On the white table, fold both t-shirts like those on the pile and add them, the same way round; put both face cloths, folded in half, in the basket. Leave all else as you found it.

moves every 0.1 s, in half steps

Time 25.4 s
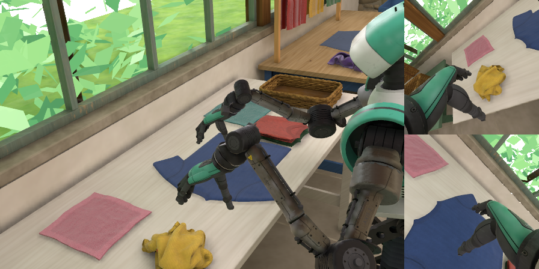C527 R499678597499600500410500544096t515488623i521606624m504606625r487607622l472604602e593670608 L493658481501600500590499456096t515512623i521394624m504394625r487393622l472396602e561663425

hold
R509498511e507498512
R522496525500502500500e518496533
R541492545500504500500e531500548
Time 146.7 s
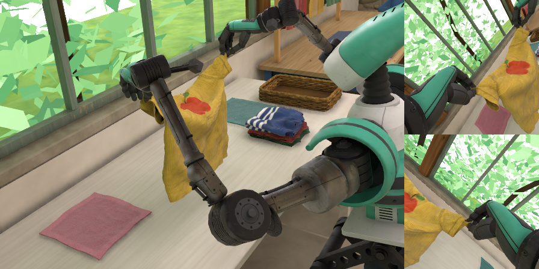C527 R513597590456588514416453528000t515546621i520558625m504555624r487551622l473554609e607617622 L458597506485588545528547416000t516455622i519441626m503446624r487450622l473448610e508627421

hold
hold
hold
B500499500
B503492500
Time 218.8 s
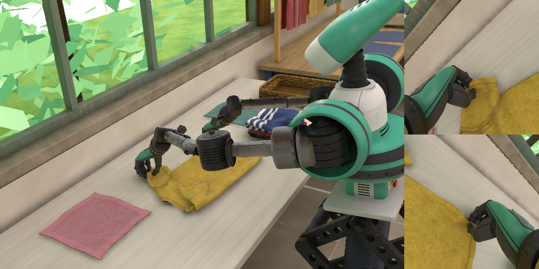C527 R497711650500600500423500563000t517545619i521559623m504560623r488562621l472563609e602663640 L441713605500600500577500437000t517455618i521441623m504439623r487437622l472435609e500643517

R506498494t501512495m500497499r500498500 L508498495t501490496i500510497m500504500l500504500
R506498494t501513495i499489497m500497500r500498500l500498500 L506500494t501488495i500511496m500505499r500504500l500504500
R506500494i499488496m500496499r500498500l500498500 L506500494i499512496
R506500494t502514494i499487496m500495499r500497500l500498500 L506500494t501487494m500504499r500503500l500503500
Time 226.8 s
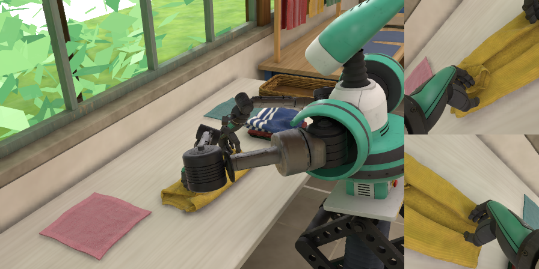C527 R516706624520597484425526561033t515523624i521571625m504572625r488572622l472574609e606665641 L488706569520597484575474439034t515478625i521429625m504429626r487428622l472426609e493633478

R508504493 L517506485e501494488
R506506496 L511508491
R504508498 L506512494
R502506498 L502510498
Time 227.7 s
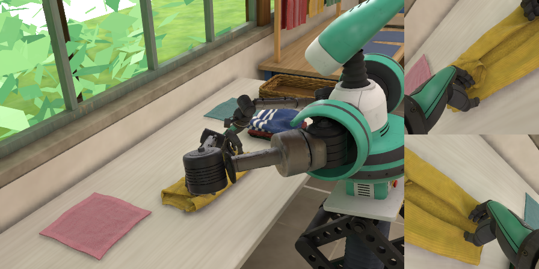C527 R517708623520597483425526561033t515523624i521571625m504572625r488572622l472574609e608665641 L490709567520597484575474439034t515478625i521429625m504429625r487428622l472426609e493633477

R498472500 L500466496
R498458498 L499454492502504502500
R498454496 L499454490504508502500
R496454496502492504500 L497458484506518504500
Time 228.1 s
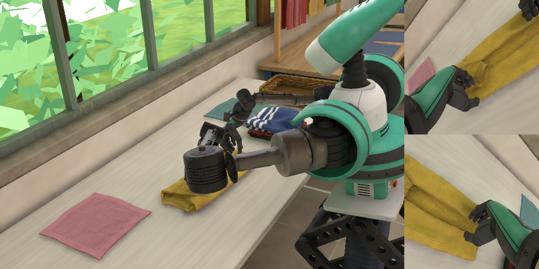C527 R517701622520597483425526561033t515523624i521571625m504572625r488572622l472574609e606663642 L490701566519597484573476436034t515478625i521429625m504429625r487428622l472426609e493631473

R494460496505484510500t500499500 L495466480508524506500
R490464495505478512500 L494472474510528507500
R486464493505476512500 L490474469512530507500
R480466493505476512500 L486476463512530507500
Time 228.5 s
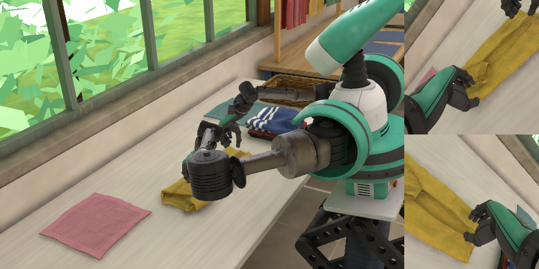C527 R515693622514598489416518551034t515522624i521571625m504572625r488572622l472574609e607661643 L488695561512599488561483422034t515478625i521429625m504429625r487428622l472426609e496629463

R476470493507478512500i500501500 L483478459512530507500t500501500i500499500m500499500l500499500
R472472494507478512500 L481482453510530507500
R470476494505478512500 L479486449510530507500
R466480494505478512500 L477490444512530507500
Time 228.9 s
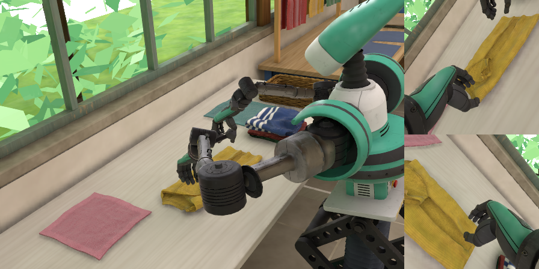C527 R509688621507600496408508537035t515522624i521572625m504572625r488572622l472574609e605660644 L484691552505600494544492410035t515478625i521428625m504428626r487428622l472425609e503629449

R464484492505478512500 L476492442512528507500
R468488494505482510500 L479494451508522506500
R478494497504488506500 L484498463506516504500
R488498499502494504500 L491500481
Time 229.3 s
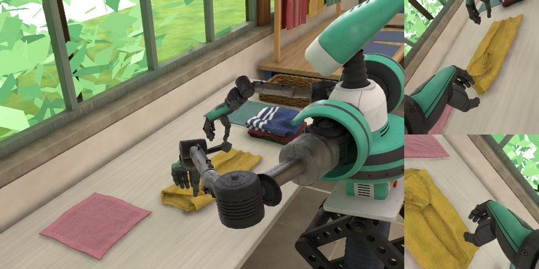C527 R502685620501600500403501526035t515522624i521572625m504572625r488572622l472574609e603659643 L480690542500600500529500404035t515478625i521428625m504428626r487428622l472425609e510629439

L496500494500504500500
hold
hold
R483500485500496500500 L502500500500508500500
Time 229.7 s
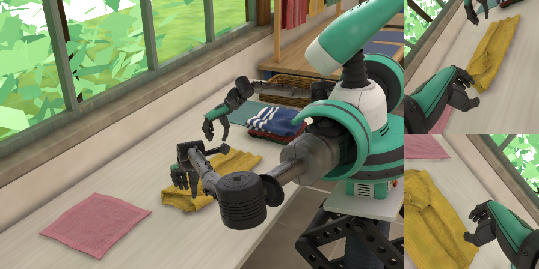C527 R502685620500600500403500525035t515522624i521572625m504572625r488572622l472574609e603659643 L479690541500600500527500404035t515478625i521428625m504428626r487428622l472425609e511629439

R464500470500492500500e463494486 L502502500500516500500
R443504452500486500500 L502504502500524500500
R433508444500482500500 L500506504500530500500
R430514436500480500500 L502510506500534500500
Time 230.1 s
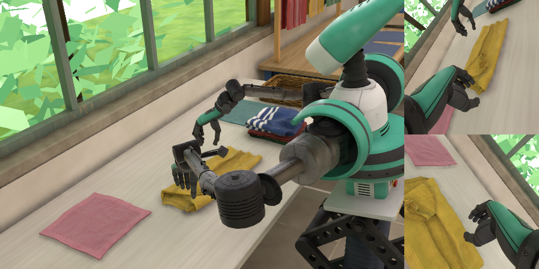C527 R491686611500600500401500516035t515522624i521572625m504572625r488572622l472574609e593659638 L480691542500600500512500401035t515478625i521428625m504428626r487428622l472425609e510629440

R432516436500480500500 L503512510500536500500
R434518436500480502500 L505516510500536500500e480502525
R438522436500482502500 L505518512500536500500e480502525
R440522434500482502500 L505518512500534500500e480502527
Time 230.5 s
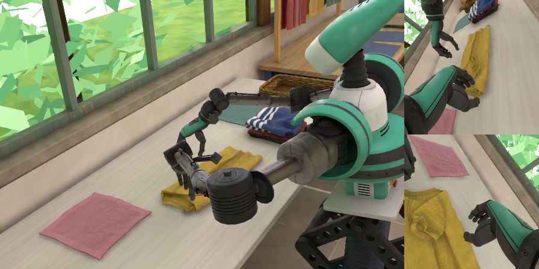C527 R478690599500600500400500502035t515522624i521572625m504572625r488572622l472574609e580659629 L480694544500600500486500401035t515478625i521428625m504428626r487428622l472425609e506629445

R444524432500480502500 L507522512500534500500e480506529
R448530433500482502500 L505524514500536500500e478508533
R450534435500484502500 L505528516500536500500
R452542433500486500500 L505532520500534500500
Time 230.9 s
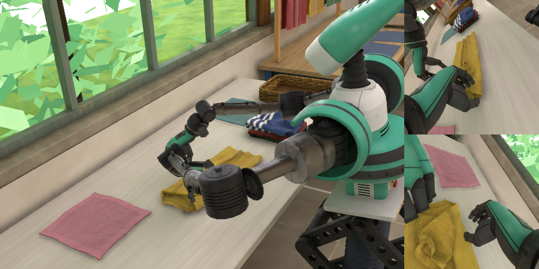C527 R467696585500600500401500489035t515522624i521572625m504572625r488572622l472574609e570658617 L481699547500600500462500407035t515478625i521428625m504428626r487428622l472425609e502631451

R456546435500486500500e462486439 L507538522500532500500
R467542446500490502500e471480454 L505534520500528500500
R478530465500494502500e480480471 L503526516502520500500
R489516483e491490485
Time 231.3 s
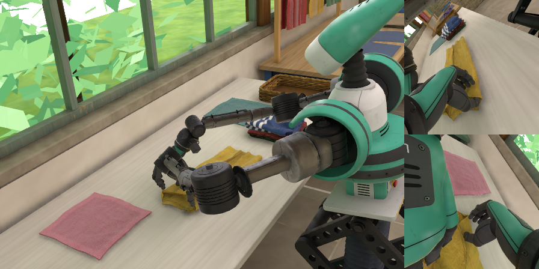C527 R459704574500600500402500482035t515522624i521572625m504572625r488572622l472574609e563654607 L482706551501600500445500417035t515478625i521428625m504428626r487428622l472425609e498634459

Re496496496
R500498500500500502500 L502498500500500502500
hold
hold
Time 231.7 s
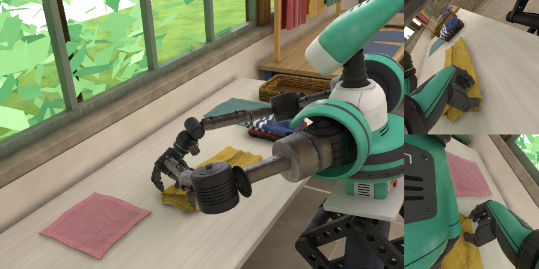C527 R459705573500600500402500482035t515522624i521572625m504572625r488572622l472574609e562654607 L483706551500600500444500417035t515478625i521428625m504428626r487428622l472425609e498634460

L500500500
R500502500 L498502500
R500510500 L498510500
R500518498e498498498 L498518500
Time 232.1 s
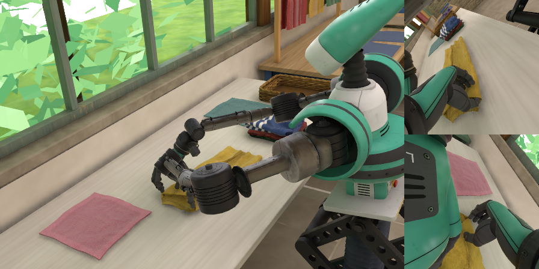C527 R459706573500600500402500482035t515522624i521572625m504572625r488572622l472574609e562654606 L482708551500600500444500417035t515478625i521428625m504428626r487428622l472425609e498635460

R498520498e496496498 L500522500
R498516500e496494498 L498518500
hold
L500502500
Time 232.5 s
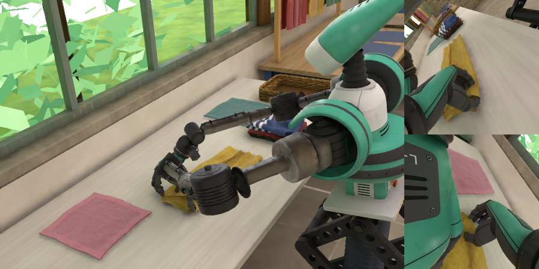C527 R458709573500600500402500482035t515522624i521572625m504572625r488572622l472574609e562653606 L482711551500600500444500417035t515478625i521428625m504428626r487428622l472425609e498636461

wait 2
R500500500
L500500500
R500504498 L500502498
L500504498
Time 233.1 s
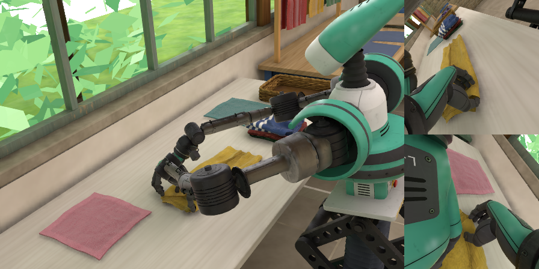C527 R458709573500600500402500482035t515522624i521572625m504572625r488572622l472574609e562653606 L482711551500600500444500417035t515478625i521428625m504428626r487428622l472425609e498636461

Re498494502
R500500500
hold
hold
R500502500 L500502500i500501500
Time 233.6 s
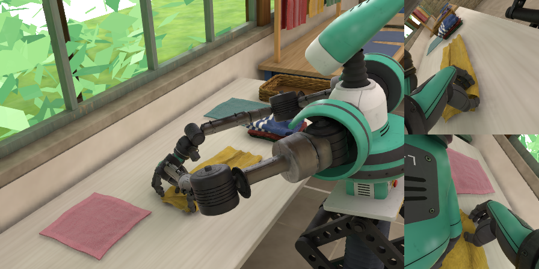C527 R458710573500600500402500482035t515522624i521572625m504572625r488572622l472574609e562653606 L482712551500600500444500417035t515478625i521428625m504428625r487428622l472425609e498636461

R500504500 L500504500
Re498494502
hold
Rt501499500 L500502500
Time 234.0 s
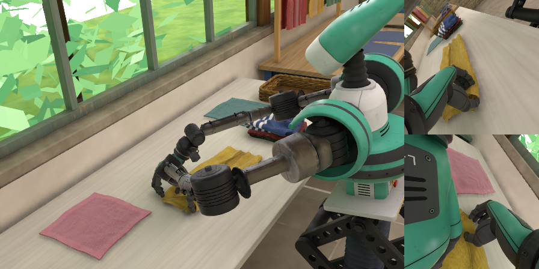C527 R458710573500600500402500482035t515522624i521572625m504572625r488572622l472574609e561652606 L482712551500600501444500417035t515478625i521428625m504428625r487428622l472425609e498636461

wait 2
R500504500
Ri500499500 Li499500501
R500504500e498494502
Rt501499501
